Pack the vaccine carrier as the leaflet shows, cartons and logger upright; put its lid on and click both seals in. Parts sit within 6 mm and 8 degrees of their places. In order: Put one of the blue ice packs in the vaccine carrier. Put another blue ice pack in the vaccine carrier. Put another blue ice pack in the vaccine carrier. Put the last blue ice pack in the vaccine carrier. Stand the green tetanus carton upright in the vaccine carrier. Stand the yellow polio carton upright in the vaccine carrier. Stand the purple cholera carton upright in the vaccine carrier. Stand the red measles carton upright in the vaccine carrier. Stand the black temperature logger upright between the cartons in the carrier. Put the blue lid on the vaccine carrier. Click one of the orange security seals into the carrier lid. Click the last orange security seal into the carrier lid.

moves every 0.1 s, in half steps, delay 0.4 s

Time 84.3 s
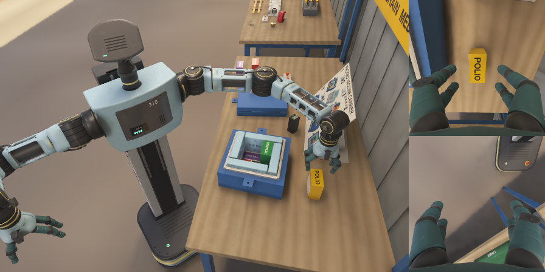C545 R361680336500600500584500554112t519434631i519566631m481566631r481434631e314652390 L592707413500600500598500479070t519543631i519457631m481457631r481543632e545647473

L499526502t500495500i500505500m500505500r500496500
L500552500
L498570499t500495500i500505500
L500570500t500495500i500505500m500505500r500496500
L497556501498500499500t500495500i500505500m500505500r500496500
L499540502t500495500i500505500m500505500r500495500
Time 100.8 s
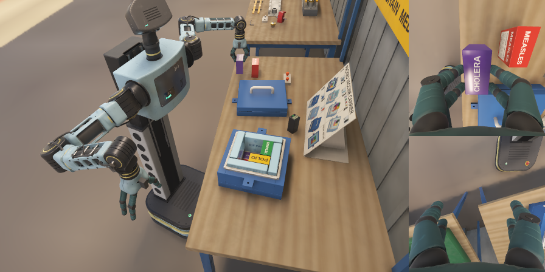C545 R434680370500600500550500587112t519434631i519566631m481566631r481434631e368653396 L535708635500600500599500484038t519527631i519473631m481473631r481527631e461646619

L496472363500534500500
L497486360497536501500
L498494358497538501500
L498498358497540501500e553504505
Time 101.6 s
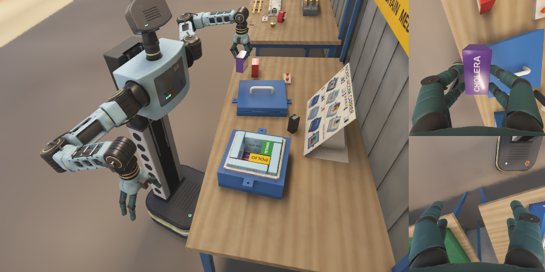C545 R434680369500600500550500587112t519434631i519566631m481566631r481434631e368652396 L535686598500600501588500453038t519527631i519473631m481473631r481527631e463643619

L496500357498546499500
L496500357498546499500
L496498357497546501500
L496498355497546501500
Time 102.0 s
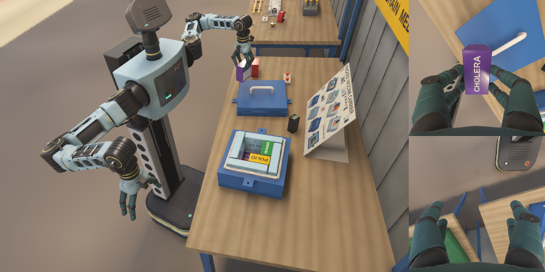C545 R434680369500600500550500587112t519434631i519566631m481566631r481434631e368652396 L534687573500600501573501432038t519527631i519473631m481473631r481527631e476643619

L496500355496546501500
L496500357496546501500
Re500502500 L494500356498546499500e621506387
L494498356498544499500
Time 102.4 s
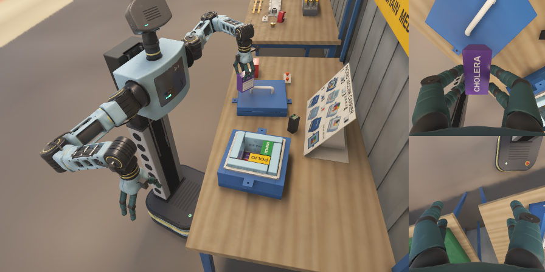C545 R434680369500600500550500587112t519434631i519566631m481566631r481434631e368652396 L534687549500600502553501415038t519527631i519473631m481473631r481527631e498642614

L494498356498544499500
L496498357498542499500
L496498357496542499500
L495498359496540499500
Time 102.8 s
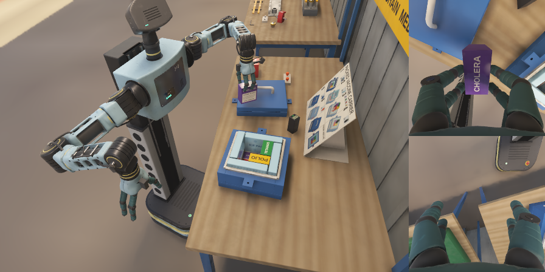C545 R434680369500600500550500587112t519434631i519566631m481566631r481434631e368652396 L533687521499600501524501403038t519527631i519473631m481473631r481527631e526644592

L495498359496538499500
L495498359498534499500e516490360
L494500361498532499500
L495500365498530499500
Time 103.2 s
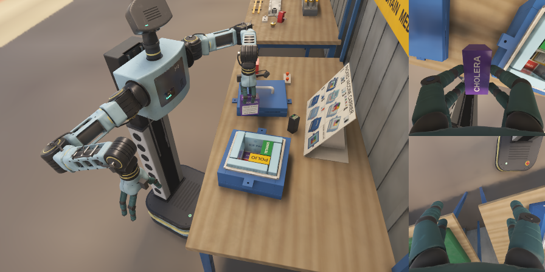C545 R434680369500600500550500587112t519434631i519566631m481566631r481434631e368652396 L533687499499600501503501400038t519527631i519473631m481473631r481527631e536645574

L497498385496524499500
L497498410497518497500
L498498444
L499498472496506499500
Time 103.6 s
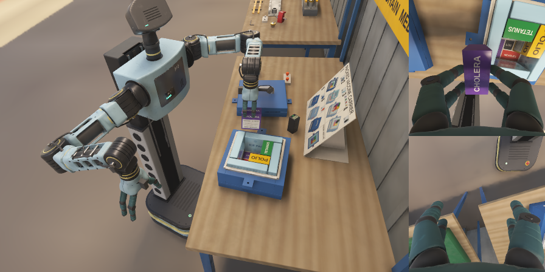C545 R434680369500600500550500587112t519434631i519566631m481566631r481434631e368652396 L532687475499600502481501402038t519527631i519473631m481473631r481527631e540644550

hold
hold
hold
hold
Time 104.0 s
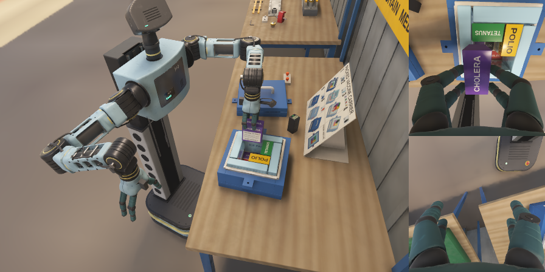C545 R434680369500600500550500587112t519434631i519566631m481566631r481434631e368652396 L532687458499600501470501405038t519527631i519473631m481473631r481527631e538643533

hold
hold
hold
hold
hold
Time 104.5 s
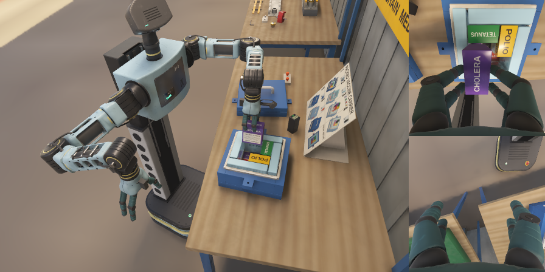C545 R434680369500600500550500587112t519434631i519566631m481566631r481434631e368652396 L532687456499600500469500405038t519527631i519473631m481473631r481527631e537643532

hold
L498498506
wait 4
L499504504
L498512506500502500500
L498518506
L499520504
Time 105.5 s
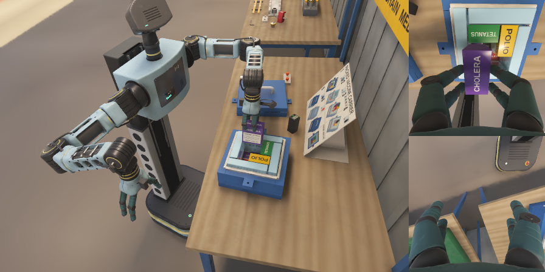C545 R434680369500600500550500587112t519434631i519566631m481566631r481434631e368652396 L532687457499600500469500405038t519527631i519473631m481473631r481527631e538643532

L499520504
L499522504
L499528504
L499536502
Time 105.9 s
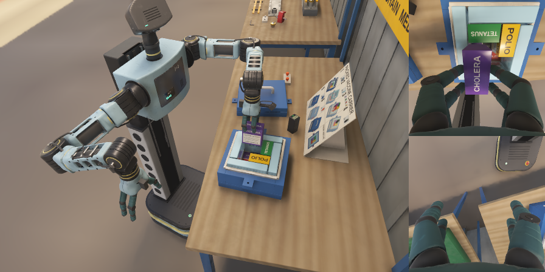C545 R434680369500600500550500587112t519434631i519566631m481566631r481434631e368652396 L532689457499600500468500405038t519527631i519473631m481473631r481527631e538644533

L499546504
L498554506
L499558508
L499558508i500513498
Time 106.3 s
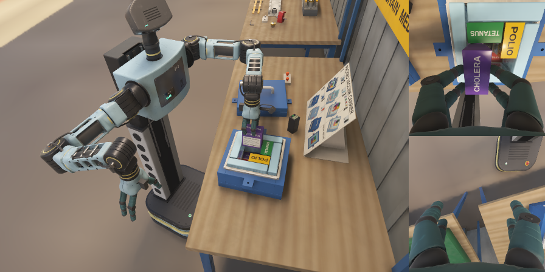C545 R434680369500600500550500587112t519434631i519566631m481566631r481434631e368652396 L532695457499600500468500405038t519527631i519473631m481473631r481527631e538646533

L498546506
L499532504
L499518504
L499510504
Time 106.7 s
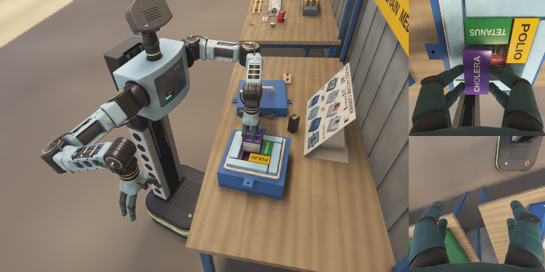C545 R434680369500600500550500587112t519434631i519566631m481566631r481434631e368652396 L532703457499600500468500405038t519527631i519473631m481473631r481527631e538650534

L499504504
hold
hold
hold
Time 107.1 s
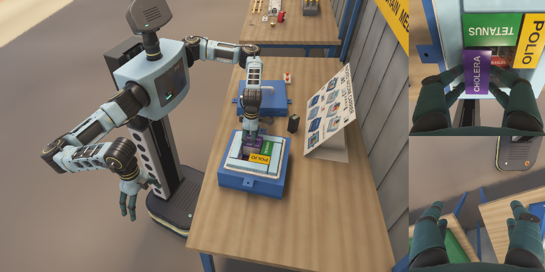C545 R434680369500600500550500587112t519434631i519566631m481566631r481434631e368652396 L532710458500600500468500405039t519527631i519473631m481473631r481527631e538653534

hold
Lt500495499i500507499m500507499r500493499
Lt500501500i500501500m500501500r500501500
L499496502t500502500i500498500m500498500r500502500
L499494504t500504500i500496500m500496500r500504500
L501480511t500510500i500489500m500489500r500510500
L502466524t500514500i500485500m500485500r500514500
L507462559501496498500t500511500i500488500m500488500r500511500
L514466596501492498500
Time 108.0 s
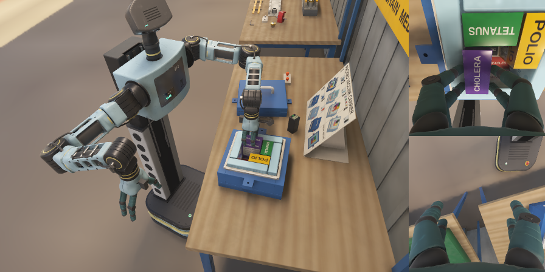C545 R434680369500600500550500587112t519434631i519566631m481566631r481434631e368652396 L532710458500600500468500405041t519529631i519472632m481472631r481530631e538653534

L518476622500484500500t500501500m500498500
L520484635500478500500
L520492640502472501500
L520496640502468501500
